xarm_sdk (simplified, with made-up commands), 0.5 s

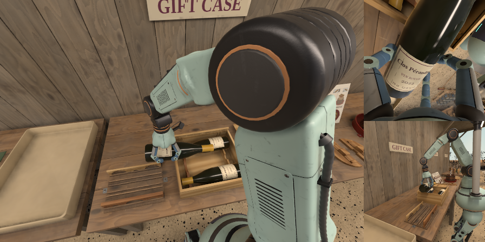R 339 209 1013, -21 -1 -98, -98 -1 21, 71, tips 0 -69 145, 24 21 145, -23 19 144. Base. Camera 46 197 1563, 65 -12 -75, -18 -98 0
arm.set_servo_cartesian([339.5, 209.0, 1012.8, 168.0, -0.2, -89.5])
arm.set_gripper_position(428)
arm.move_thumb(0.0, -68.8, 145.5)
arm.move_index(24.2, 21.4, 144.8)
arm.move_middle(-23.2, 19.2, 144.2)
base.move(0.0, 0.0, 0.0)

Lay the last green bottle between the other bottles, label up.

arm.set_servo_cartesian([339.9, 208.0, 1016.6, 168.5, -0.6, -89.5])
arm.set_gripper_position(337)
arm.move_thumb(0.0, -32.6, 144.3)
arm.move_index(17.8, -3.5, 136.1)
arm.move_middle(-26.8, 0.4, 141.2)
base.move(-0.5, -72.0, 0.1)
